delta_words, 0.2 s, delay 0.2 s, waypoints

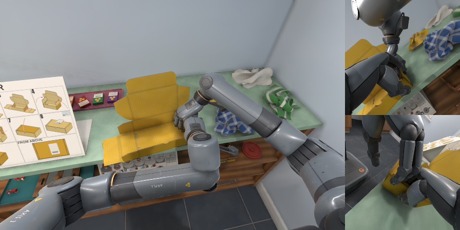R 58 546 434, 0 100 -1, -95 -1 -32, 4, tips 16 39 121, 25 58 124, 6 59 123, -14 60 120. L 84 501 362, -1 96 29, 6 29 -96, 46, tips 17 -16 124, 26 -78 124, 6 -78 124, -15 -78 121. Base. Camera 1395, 0 73 68, 100 0 0

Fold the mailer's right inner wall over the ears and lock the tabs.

R down 1 away 1 tipaway 0 close 4t504524489i498482492m500493496r500497499 L left 1 down 15 tipnear 1 close 1t500499500i500501500m500501501r500501500 B500500500
